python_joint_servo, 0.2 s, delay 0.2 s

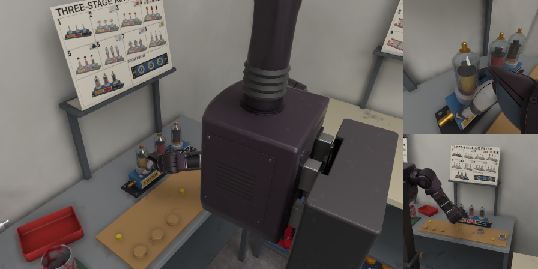R joints 13 29 -34 81 -21 -48 129, 545 -233 72, 61 31 -73, 45 -89 0, 70, tips 13 -2 105, 20 81 106, 5 81 106, -8 34 55, -18 33 49. Torso joints 851. Base. Camera -91 410 852, 42 -70 -58, -85 -53 2
arm.servo_j([0.219, 0.498, -0.597, 1.414, -0.367, -0.831, 2.259])
arm.gripper.move(0.070)
arm.move_thumb(0.013, -0.002, 0.105)
arm.move_index(0.020, 0.081, 0.106)
arm.move_middle(0.005, 0.081, 0.106)
arm.move_ring(-0.008, 0.034, 0.055)
arm.move_little(-0.018, 0.033, 0.049)
torso.move(0.851)
base.move(0.000, 0.000, 0.000)

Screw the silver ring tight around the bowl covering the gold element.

arm.servo_j([0.121, 0.541, -0.592, 1.544, -0.398, -0.876, 2.292])
arm.gripper.move(0.069)
arm.move_index(0.020, 0.080, 0.106)
arm.move_ring(-0.008, 0.034, 0.056)
arm.move_little(-0.017, 0.033, 0.050)
